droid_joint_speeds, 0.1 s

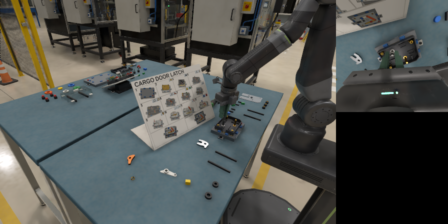R joints -29 23 113 0 43 49, 384 110 82, 0 0 -100, -34 -94 0, 15. Torso joints 487. Base. Camera 141 887 553, 51 -69 -52, -80 -60 2

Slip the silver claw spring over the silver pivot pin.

[-0.04, 0.00, 0.05, 0.00, -0.05, 0.04, 1.00, 0.000, 0.000, 0.000, 0.00]
